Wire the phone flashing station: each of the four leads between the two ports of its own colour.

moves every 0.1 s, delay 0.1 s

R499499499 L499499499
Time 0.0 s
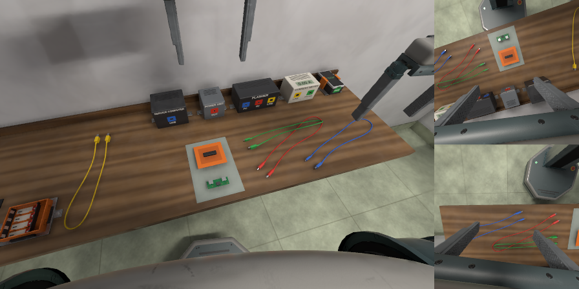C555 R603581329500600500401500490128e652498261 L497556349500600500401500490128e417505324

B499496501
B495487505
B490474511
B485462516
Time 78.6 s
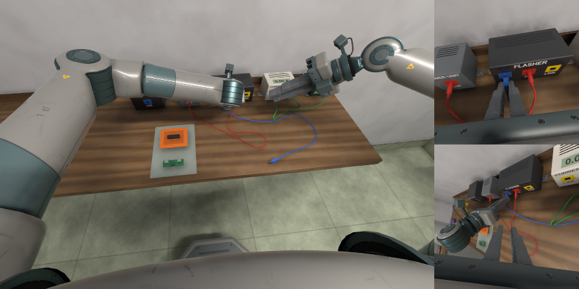C555 R546599368427565523568573508019e654560292 L504631399492572569599500512011e429559335

L498499509
L497499511
L497499513
L497499515
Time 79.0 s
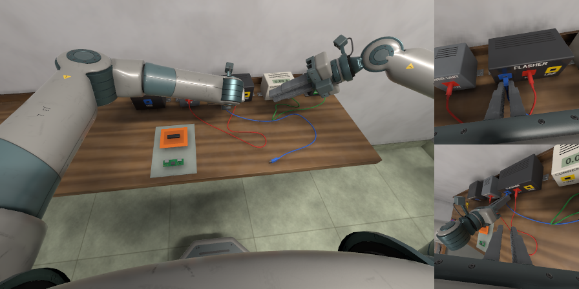C555 R546598368427565523568573508019e654560292 L504631400492573568599500511011e430559336

hold
L497499510
L498499504
L499499499
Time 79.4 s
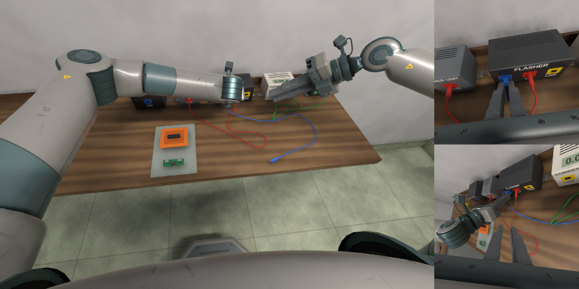C555 R546599369427565523568573508019e654560293 L504631402492573568599500511011e430560336

L499499498
hold
R499498498
hold
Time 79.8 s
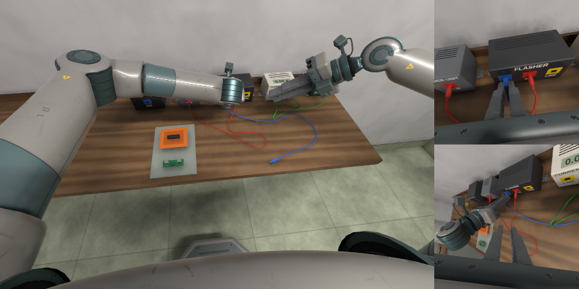C555 R546599368427565523568573508019e654560291 L504631400492572569599500512011e429560335

hold
L499498498
L499498498500500500512
hold
hold
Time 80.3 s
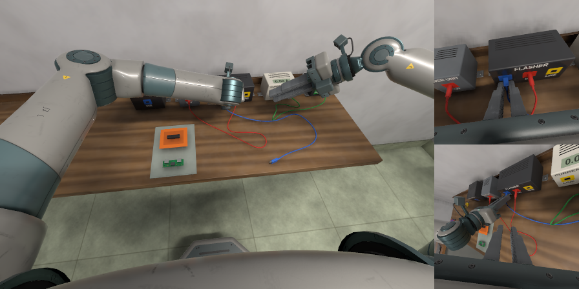C555 R546599368427565523568573508019e654560291 L504631400492572569599500511023e429560335

hold
R499500497500496499523 L499496497e503495501
R500501494499489496500 L500491492
R500503489500480492500 L500483487
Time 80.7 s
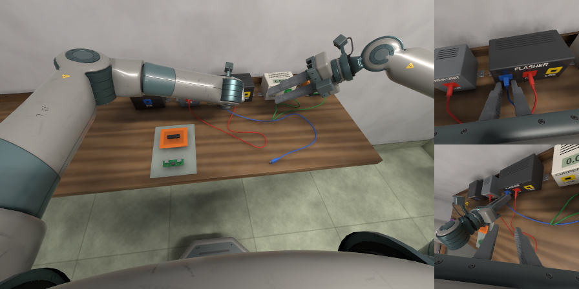C555 R546599368427565521568573509042e654560292 L504630400492572569599500512023e429559335

R501504485500473488500 L500476482
R500506482501467486500 L492467479501500498507
R501507481502465486500e475498537 L479458477501500496500
R501507480503464486500e474497536 L461457476501500493500
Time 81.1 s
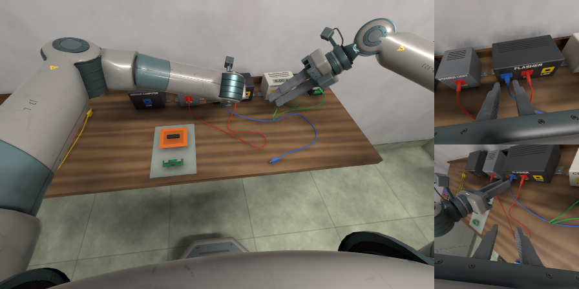C555 R546601362435576495570562537042e647561303 L502620393493571570599498511030e424552335

R501507479504464485500e473496535 L445464475501500489500
R500506479506464485500e474494533 L434477473501500487500
R500507480507464486500 L428489472502499486500
R501507481508464487500 L426496472502499486500e409511455
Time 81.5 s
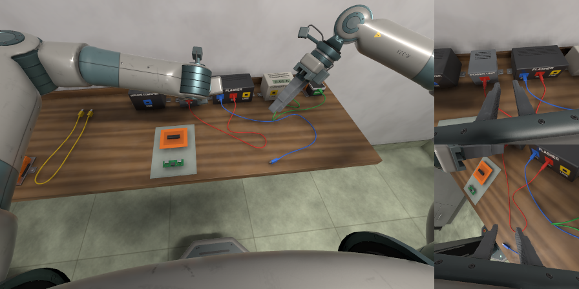C555 R547604356452585478559549564042e641560311 L485611385502571571598486511030e404548330

R502507480509464488500 L426500472502500486500e409513444
R503508479511465488500 L427501471502500486500e412512435
R502509478512465489500 L426502470502500486500e415514424
R502512477513465491500 L426503471502500486500e421513415
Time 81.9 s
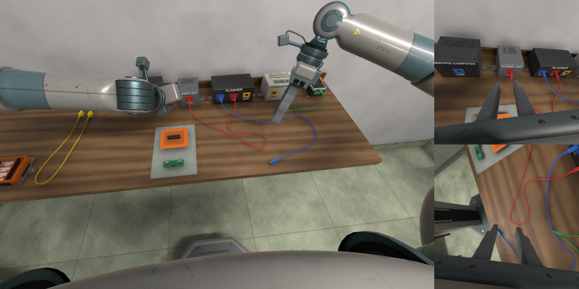C555 R548607349476593473531533589042e634557319 L460611376513567573595470511030e373552312

R502513477513465492500 L426503472502500486500e430510408
R502517476514465494500 L432502474501500487500e442503410
R503522473515464495500 L442502476501500489500
R504529471514467497500 L459500483501500492500
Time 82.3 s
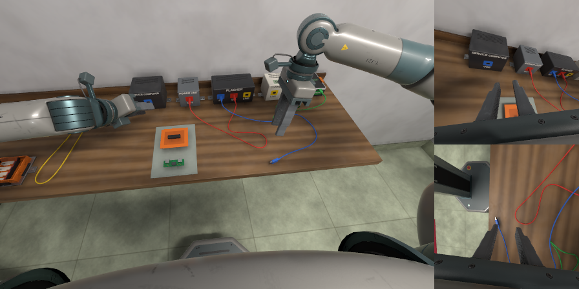C555 R549612342494598483493516598042e631557322 L436613367524563574588454510030e348556282

R504536470512472498500 L478500490
R504539472509479499500
R503536476507484500500
R502526482505490501500
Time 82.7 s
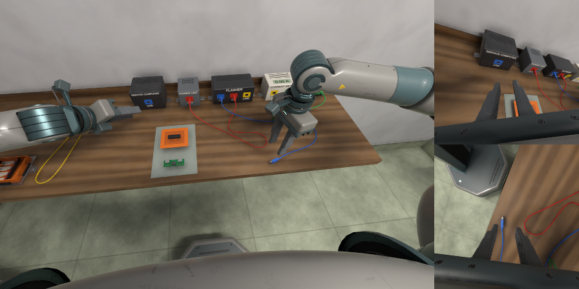C555 R550625333500600497462503592042e633563320 L428613364527561574586450510030e340556266

R501514489
R500505495501498500500
hold
hold
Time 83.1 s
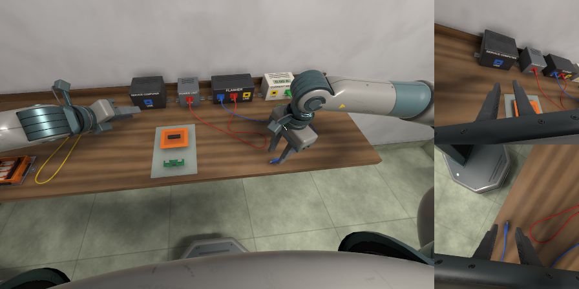C555 R550630329500600501456500590042e634567317 L428613364527561574586450510030e340556266

hold
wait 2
R502499499 L501499499
R502500500
R502500500
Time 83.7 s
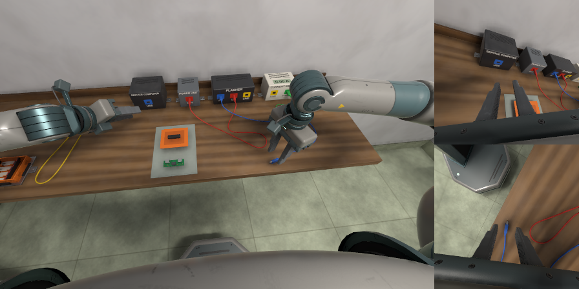C555 R550630329500600500456500590042e634567317 L428613364527561574586450510030e340556266

hold
L501499499
hold
hold
R497507498500500500478
